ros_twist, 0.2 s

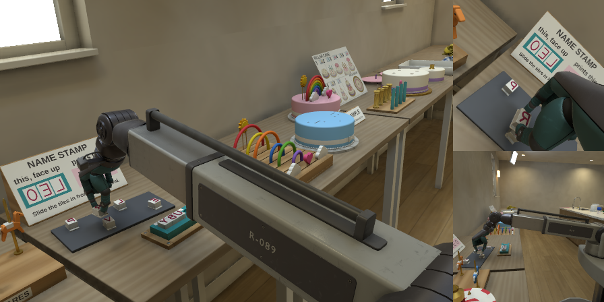R 793 6 932, -2 0 -100, 99 10 -2, 3, tips 15 31 121, 16 67 123, 7 32 76, -8 29 69, -16 30 60. Base. Camera -41 364 1358, 69 -64 -34, -70 -71 -6

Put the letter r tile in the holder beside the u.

twist: {linear: {x: -0.100, y: -0.179, z: 0.018}, angular: {x: 0.00, y: 0.16, z: 0.00}}
gripper: {position: 0.000}
thumb: {thumb_x: 0.000, thumb_y: 0.000, thumb_z: 0.000}
index: {index_x: 0.000, index_y: 0.000, index_z: 0.000}
middle: {middle_x: 0.000, middle_y: -0.001, middle_z: -0.006}
ring: {ring_x: 0.000, ring_y: -0.002, ring_z: -0.005}
little: {little_x: -0.001, little_y: 0.000, little_z: -0.005}
cmd_vel: {linear: {x: 0.000, y: 0.000}, angular: {z: 0.00}}
